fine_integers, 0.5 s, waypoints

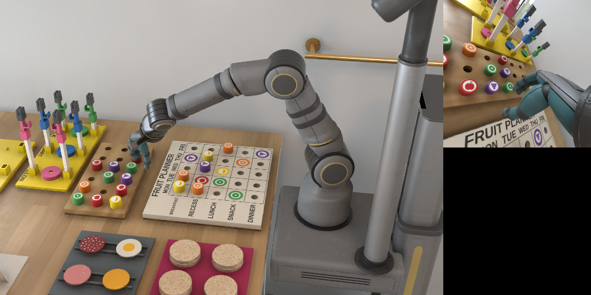R 545 -42 86, -1 0 -100, 71 -70 0, 41, tips 13 12 105, 20 66 106, 6 66 105. Base. Camera 122 1179 984, 14 -82 -56, -99 -16 -1
54519,-4172,8623,-28975,-12104,98,4118,1286,1204,10478,1974,6573,10559,590,6590,10538,0,0,0

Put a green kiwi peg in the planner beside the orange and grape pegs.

63442,-2458,6934,-28975,-12236,-33,4149,1297,1125,10479,1971,6591,10560,587,6597,10534,-4,-7,0
